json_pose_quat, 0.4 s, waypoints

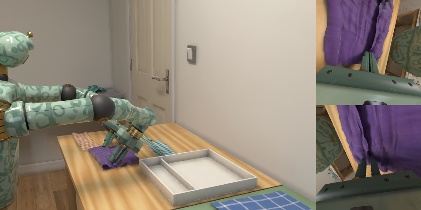R 525 -80 23, -65 -1 -76, 76 0 -65, 14. L 539 109 24, -58 -44 -68, -76 0 65, 2. Base. Camera 189 -1307 521, 39 90 -21, 92 -40 -1
{"right": {"position": [0.525, -0.080, 0.023], "rotation": [0.240, -0.662, -0.666, 0.246], "gripper": 0.014}, "left": {"position": [0.539, 0.109, 0.024], "rotation": [0.388, 0.702, -0.590, -0.088], "gripper": 0.002}, "base": [0.000, 0.000, 0.000]}

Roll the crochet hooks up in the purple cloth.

{"right": {"position": [0.535, -0.080, 0.036], "rotation": [0.222, -0.669, -0.672, 0.227]}, "left": {"rotation": [0.385, 0.703, -0.593, -0.082], "gripper": 0.004}}
